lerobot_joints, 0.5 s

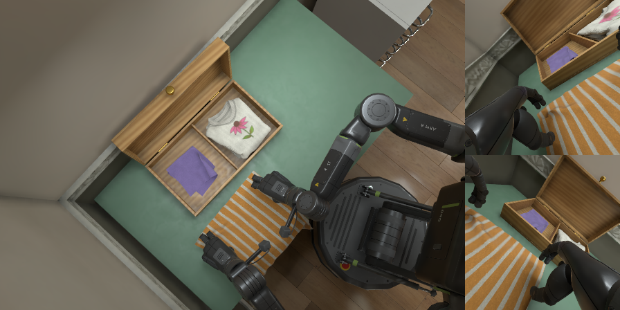R joints 93 5 -96 85 44 -87 100, 566 55 842, 10 1 -100, 96 -25 9, 55, tips 15 12 124, 24 82 125, 6 82 125, -10 40 66, -21 39 59. L joints 77 48 -70 83 63 -53 20, 647 264 842, 9 -2 -100, -96 28 -9, 56, tips 15 -11 124, 23 -82 125, 6 -82 125, -9 -40 66, -21 -39 60. Torso joints 212. Base. Camera 639 171 2115, 5 -14 -99, -93 -36 0
{"right_j1.pos": 93.1, "right_j2.pos": 4.8, "right_j3.pos": -95.9, "right_j4.pos": 85.2, "right_j5.pos": 44.2, "right_j6.pos": -87.0, "right_j7.pos": 99.8, "right_grip.pos": 57, "right_thumb_x.pos": 15.2, "right_thumb_y.pos": 11.8, "right_thumb_z.pos": 124.0, "right_index_x.pos": 23.9, "right_index_y.pos": 81.9, "right_index_z.pos": 125.2, "right_middle_x.pos": 6.3, "right_middle_y.pos": 82.0, "right_middle_z.pos": 124.9, "right_ring_x.pos": -9.8, "right_ring_y.pos": 40.3, "right_ring_z.pos": 65.9, "right_little_x.pos": -21.4, "right_little_y.pos": 39.4, "right_little_z.pos": 59.3, "left_j1.pos": 77.3, "left_j2.pos": 48.4, "left_j3.pos": -70.0, "left_j4.pos": 83.2, "left_j5.pos": 63.2, "left_j6.pos": -52.8, "left_j7.pos": 19.8, "left_grip.pos": 58, "left_thumb_x.pos": 14.5, "left_thumb_y.pos": -11.1, "left_thumb_z.pos": 124.3, "left_index_x.pos": 23.3, "left_index_y.pos": -81.6, "left_index_z.pos": 125.0, "left_middle_x.pos": 6.3, "left_middle_y.pos": -82.0, "left_middle_z.pos": 125.0, "left_ring_x.pos": -9.5, "left_ring_y.pos": -39.7, "left_ring_z.pos": 66.2, "left_little_x.pos": -20.8, "left_little_y.pos": -38.8, "left_little_z.pos": 59.7, "t1.pos": 212.4, "forward.pos": 0.0, "left.pos": 0.0, "turn_left.pos": 0.0}

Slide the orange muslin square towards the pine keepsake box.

{"right_j1.pos": 93.3, "right_j2.pos": 1.8, "right_j3.pos": -97.0, "right_j4.pos": 94.3, "right_j5.pos": 42.8, "right_j6.pos": -95.6, "right_j7.pos": 109.3, "right_grip.pos": 57, "right_thumb_x.pos": 15.3, "right_thumb_y.pos": 11.7, "right_thumb_z.pos": 124.0, "right_index_x.pos": 23.8, "right_index_y.pos": 82.4, "right_index_z.pos": 125.2, "right_middle_x.pos": 6.3, "right_middle_y.pos": 82.0, "right_middle_z.pos": 124.8, "right_ring_x.pos": -9.8, "right_ring_y.pos": 40.2, "right_ring_z.pos": 65.6, "right_little_x.pos": -21.1, "right_little_y.pos": 39.5, "right_little_z.pos": 58.5, "left_j1.pos": 74.4, "left_j2.pos": 60.8, "left_j3.pos": -70.5, "left_j4.pos": 99.2, "left_j5.pos": 62.2, "left_j6.pos": -49.8, "left_j7.pos": 24.7, "left_grip.pos": 58, "left_thumb_x.pos": 14.6, "left_thumb_y.pos": -11.0, "left_thumb_z.pos": 124.3, "left_index_x.pos": 23.3, "left_index_y.pos": -81.8, "left_index_z.pos": 125.0, "left_middle_x.pos": 6.3, "left_middle_y.pos": -82.0, "left_middle_z.pos": 125.0, "left_ring_x.pos": -9.5, "left_ring_y.pos": -40.3, "left_ring_z.pos": 65.7, "left_little_x.pos": -20.6, "left_little_y.pos": -38.7, "left_little_z.pos": 59.8, "t1.pos": 212.8, "forward.pos": 0.0, "left.pos": 0.0, "turn_left.pos": 0.0}
